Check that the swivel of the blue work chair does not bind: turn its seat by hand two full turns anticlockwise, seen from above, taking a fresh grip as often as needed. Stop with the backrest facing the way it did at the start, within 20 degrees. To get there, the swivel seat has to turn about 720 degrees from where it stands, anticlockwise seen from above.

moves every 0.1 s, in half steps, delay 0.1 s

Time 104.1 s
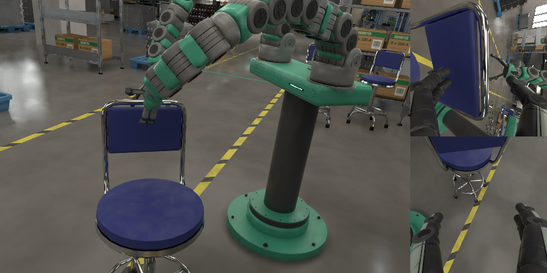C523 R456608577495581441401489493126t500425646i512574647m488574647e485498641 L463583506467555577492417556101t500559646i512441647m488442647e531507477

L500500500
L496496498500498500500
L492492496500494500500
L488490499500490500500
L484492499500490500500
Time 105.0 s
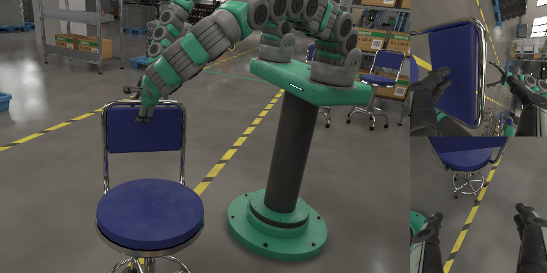C523 R456608577495581441401489493126t500425646i512574647m488574647e485498641 L458581506460555574487417554101t500559646i512441647m488442647e531505478

L489530512t500493500i500504500m500504500
L495536514
L497538516t500498500i500504500m500504500
L497538516i500504500m500504500
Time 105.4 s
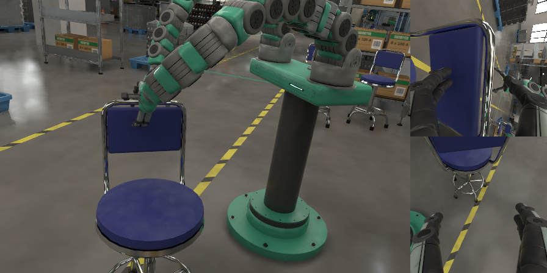C523 R456608577495581441401489493126t500425646i512574647m488574647e485498641 L455587508457555572484417554092t500554646i512444647m488445647e529509480

L497530512t500499500m500504500
L496520508i500504500m500504500
L498512504t500497500i500504500m500504500
Lt500497500i500504500m500505500
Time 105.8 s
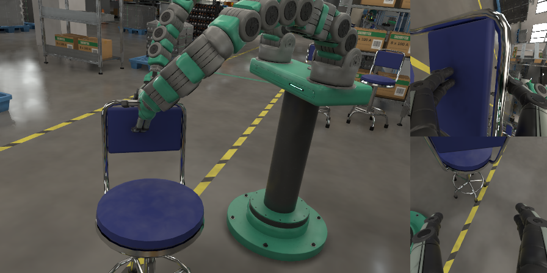C523 R456608577495581441401489493126t500425646i512574647m488574647e485498641 L455594511457555572484417554087t500553646i512448647m488448647e527514482

Lt500502500i500504500m500505500
Li500504500m500505500
Li500504500
L500500502i500504500m500506500
L498500500502498500500i500504500
L494500500502494502500i500505500
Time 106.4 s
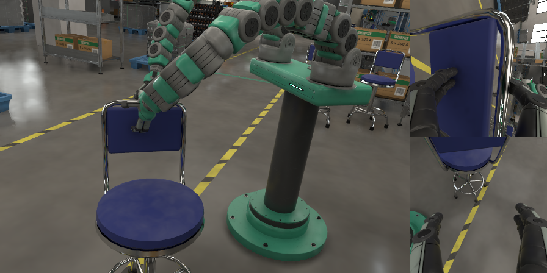C523 R456608577495581441401489493126t500425646i512574647m488574647e485498641 L455594511457555571484417554085t500555646i512455647m488450646e527514482

L486502497502488502500i500505500
L469502487502478500500i500505500m500506501
L459500482502472500500i500505500m500506501
L451498472502464502500
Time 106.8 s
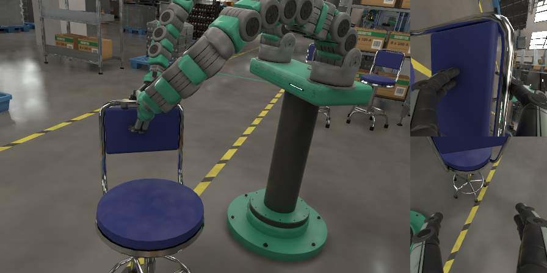C523 R456608577495581441401489493126t500425646i512574647m488574647e485498641 L451594509450555567479417552084t500556645i512459647m488451646e528513482

L446498464502458502500i500505500
L442500454500454502500m500505500
L444500448500452502500i500505500m500505500
L450498442502450502500i500505500m500505500
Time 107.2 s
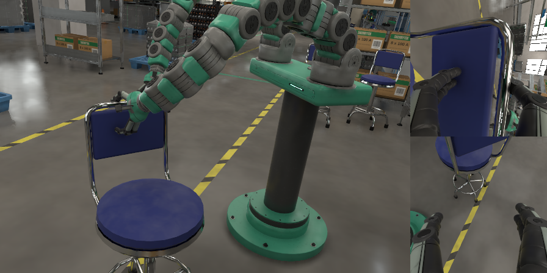C523 R456608577495581441401489493126t500425646i512574647m488574647e485498641 L440594500432554549465417544083t500556645i512461647m488452647e527512486

L453498434502448502500
L461502430502448500500i500505499m500505500
L469502427500448500500i500506499m500505500
L477502421500446500500i500505500m500505500
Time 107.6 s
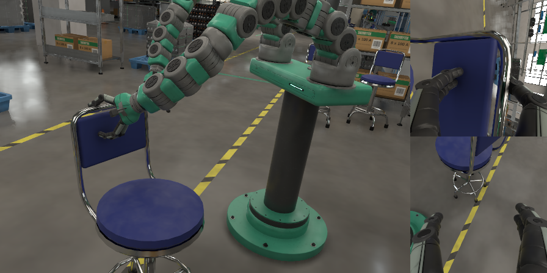C523 R456608577495581441401489493126t500425646i512574647m488574647e485498641 L430594485419554522452417528079t500557645i512465647m488455646e526511491

R500500500 L485502421500446500500i500505500m500505500
L493504422500448500500i500504500m500505500
L501504422500448500500i500505500m500505500
L509500420500446502500i500505500m500505500
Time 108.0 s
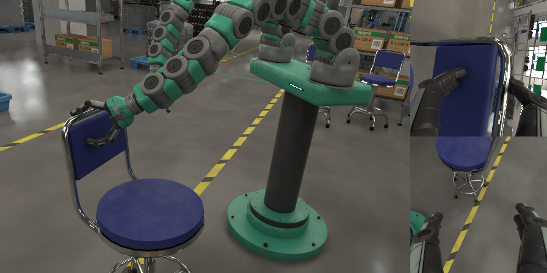C523 R456608577495581441401489493126t500425646i512574647m488574647e485498641 L427594467417554490445417508076t500558645i512471646m488457646e524513498

L517498419498446502500i500505500m500505500
L525502421498446500500i500505500
L531504423500446500500i500505500m500505500
L539502426500446502500i500505500m500505500
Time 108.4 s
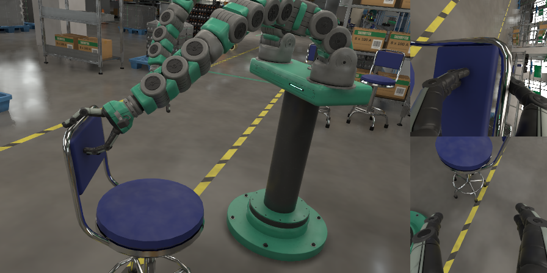C523 R456608577495581441401489493126t500425646i512574647m488574647e484498641 L431594449426555460446417487074t500559645i512476646m488460646e522517508

L545500434498446502500m500505500
L549500436498446502500i500505500m500505500
L554500444498448502500i500505500m500505500
L554500452498452502500i500505500e482548537
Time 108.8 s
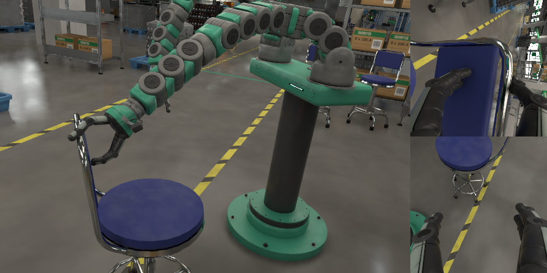C523 R456608577495581441401489493126t500425646i512574647m488574647e485498641 L441594434447555435454417467072t500560645i512479647m488464646e518524516

L552502460498456502500t500481501i500479500m500492500
L547504470498462502500t500484501i500466498m500484500
L541504476498468502500t500490501i500463497m500476499
L533504487498476502500t500497501i500475498m500481499
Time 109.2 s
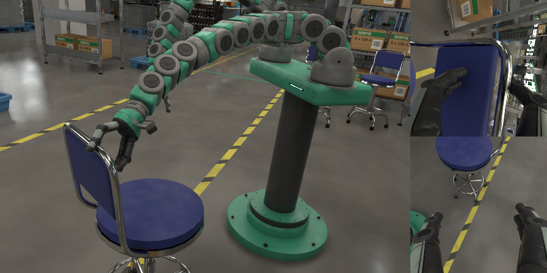C523 R456608577495581441401489493126t500425646i512574647m488574647e484498641 L453594424470555422467417455078t500557645i512465648m488458647e514531521

R500500500 L524504493498484502500t500499502i500489500m500490500
L510504498498492500500m500497500
hold
Lt500495500
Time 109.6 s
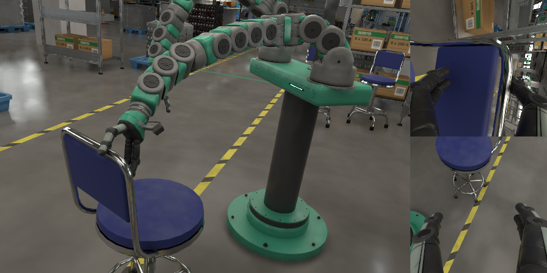C523 R456608577495581441401489493126t500425646i512574647m488574647e485498641 L459594422480554418473417452102t500560646i512441646m488441646e513534523

Lt500496500
L500498500t500499500i500498500m500498500
L502490504t500501500i500497500m500497500
L504480508500502500500t500501501
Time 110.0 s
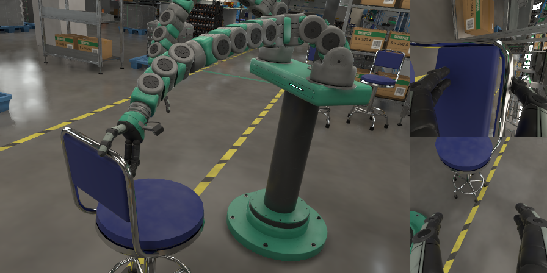C523 R456608577495581441401489493126t500425646i512574647m488574647e484498641 L459594422480554418473417452102t500560645i512441647m488441646e513535523

L508464512498504498500t500502501
L511452518498510494500t500502500
L511442518495520486500
L507440516493526482500
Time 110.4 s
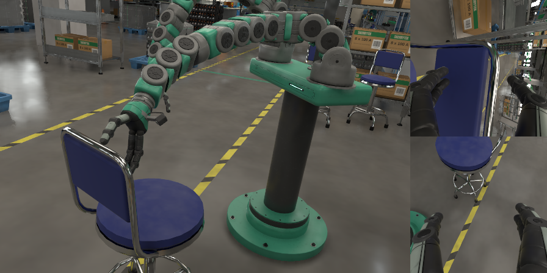C523 R456608577495581441401489493126t500425646i512574647m488574647e484498641 L460587425478554419469417454106t500562646i512439647m488438647e516527526

L504450510491526482500
L500462504491526482500
L500474502493526482500e531446471
L496476504491532480500e536436454
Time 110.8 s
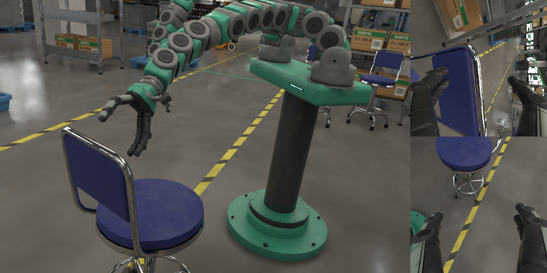C523 R456608577495581441401489493126t500425646i512574647m488574647e484498641 L461576427469553421450420467107t500562646i512439647m488438647e523515525

L492474500487538479500e542442448
L488478501485544475500t500494500i500506500m500506500e544454444
L488482499483550473500t500488500i500511500m500511500e546460440
L490490496479554471500t500489500i500512500m500512500e545470436
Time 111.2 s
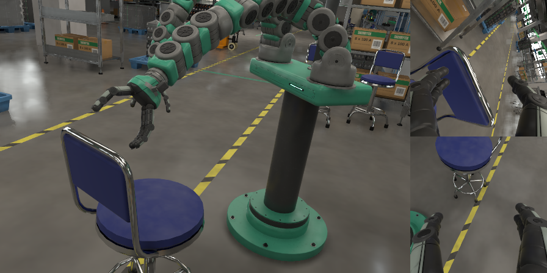C523 R456608577495581441401489493126t500425646i512574647m488574647e485498641 L459571428457552426431429491105t500561646i512440647m488439647e531504516

L488490497477558469500t500492500i500512500m500512500
L488496499475558469500i500512500m500512500
L490494494473558471500t500496500i500512500m500512500
L492494492473558473500t500494500i500512500m500512500
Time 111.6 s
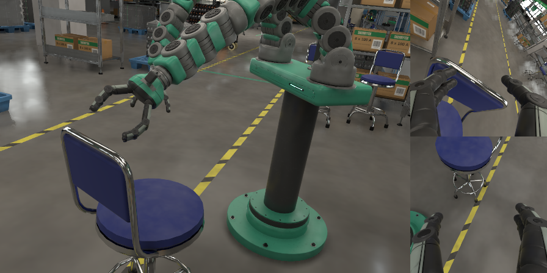C523 R456608577495581441401489493126t500425646i512574647m488574647e485498641 L456569429440552439421449534078t500550646i512454647m488454646e539499504

L490494492473560475500t500492500i500505500m500505500
L488494493471558475500t500491500i500505500m500505500e512490449
L488492495471558477500t500491500e508482442
L488494495471558479500t500499500e504490448
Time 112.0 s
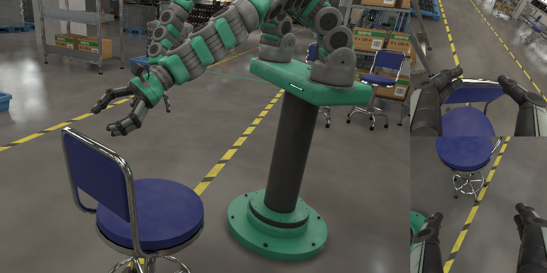C523 R456608577495581441401489493126t500425646i512574647m488574647e485498641 L453568428429555456436476573061t500542646i512464647m488464647e543497494

R500500500 L490494492469558479500t500495499i500506499m500506499e494506462
L490496494469558481500t500499500i500501500m500501500e487520475
L488498495469558481500t500493499i500504500m500503500
R500500500 L488494493469556485500t500498500i500498500m500498500
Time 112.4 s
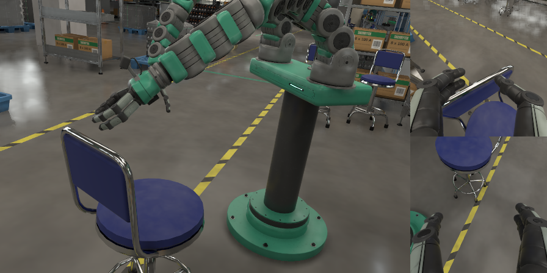C523 R456608577495581441401489493126t500425646i512574647m488574647e485498641 L450567428423559476473504596051t500537645i512469646m488468646e542497486

L486498497469556487500i500498500m500498500e477544475
L486500497470556489500e482528457
L486506497472554489500e488518444
L488518497472554491500e490528442
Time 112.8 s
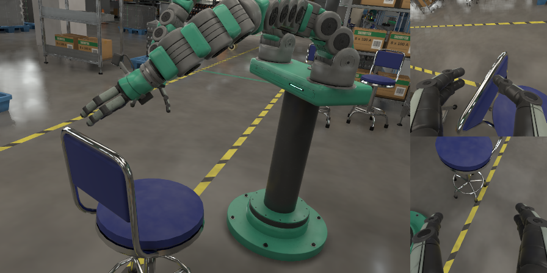C523 R456608577495581441401489493126t500425646i512574647m488574647e485498641 L447566428424565494517528595050t500534645i512467646m488467646e538504480

L488528499474552493500e492546444
L490534496480542495500e496554450
L494540500488526499500e501546466
L498530500494512502500e501532484
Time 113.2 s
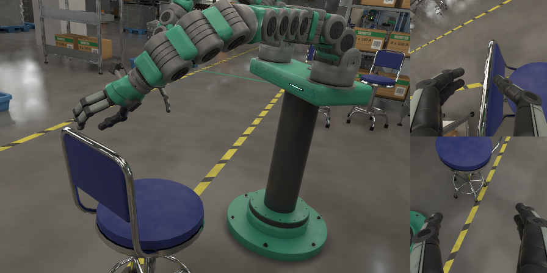C523 R456608577495581441401489493126t500425646i512574647m488574647e485498641 L445572428430571508551542575051t500534645i512467646m488466646e536513468

L500518500e502520494
R500500500 Le500506496
L500498500500500500500
hold
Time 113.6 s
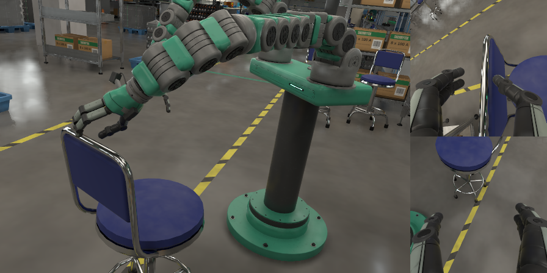C523 R456608577495581441401489493126t500425646i512574647m488574647e485498641 L445576428430571510555545571051t500534645i512467646m488466646e536517467

R500500500 L500504500t500496500i500504500m500504500
L500514500t500495500i500505500m500505500
L500526502t500495500
L500538504t500495500i500505500m500504500
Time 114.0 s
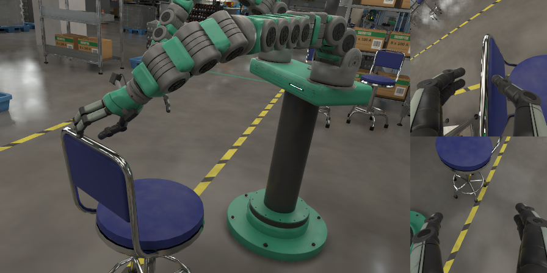C523 R456608577495581441401489493126t500425646i512574647m488574647e485498641 L445577428430571510555545570046t500532645i512469646m488469646e536518467

L500542504t500495500i500505500m500504500
L502542504t500495500i500505500m500504500
L502536502500500500500t500495500i500505500m500504500
L502526500t500495500i500504500m500504500
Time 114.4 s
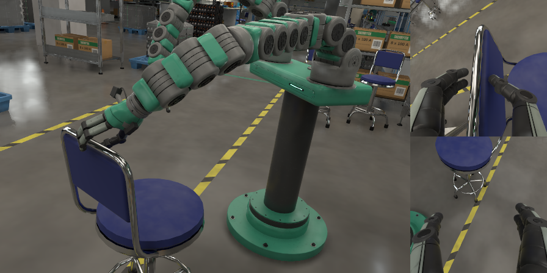C523 R456608577495581441401489493126t500425646i512574647m488574647e485498641 L445586429430571510555544570035t500526645i512475646m488474646e535523467

L502516500t500501500i500505500m500504500
Lt500501500i500500501m500504500
Li500499500m500504500
Lm500504500
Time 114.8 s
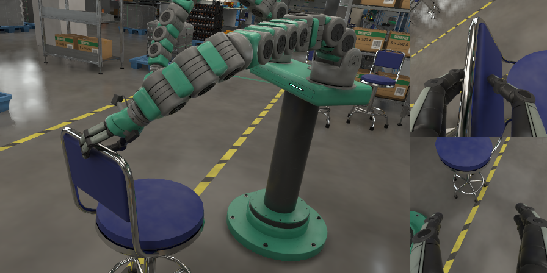C523 R456608577495581441401489493126t500425646i512574647m488574647e485498641 L445590429430571511555544570029t500525645i512478647m488478646e536525467

Lm500504500
Lm500504500
L502502498500498500500m500504500
L510500494498494500500m500504500
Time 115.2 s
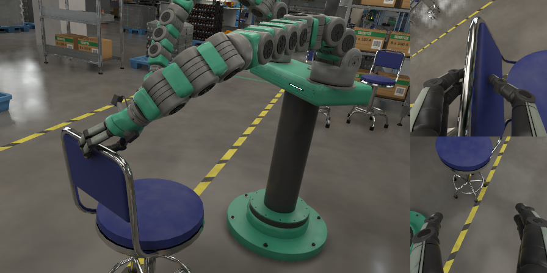C523 R456608577495581441401489493126t500425646i512574647m488574647e485498641 L445590429430571510555544570028t500525645i512477647m488483646e535525467

L517498487498488500500m500504500
L527496481500480500500m500504500
L543500474500470500500t500495499i500504499m500502499
L555502474500464498500t500489497i500508498m500506497
